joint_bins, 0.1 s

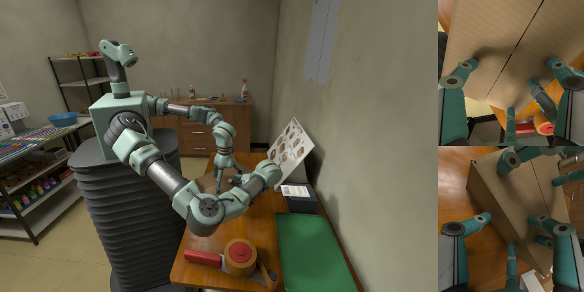R joints 48 50 -51 91 -109 105 126, 438 -218 89, -24 61 -76, 66 67 33, 71, tips 0 -47 147, 33 22 146, -36 24 147. L joints 78 -11 -88 84 -140 114 48, 395 -160 118, -1 1 -100, 99 -16 -1, 132, tips 0 75 147, 61 -35 149, -65 -38 147. Torso joints 348. Base. Camera 182 -881 662, 23 87 -44, 96 -27 -3

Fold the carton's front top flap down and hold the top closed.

131 134 126 127 128 131 120 149 128 128 128 130 129 128 127 127 128 128 128 128 129 128 128 129 236 128 128 128 129 127 127 128 128 128 128 128 128 128
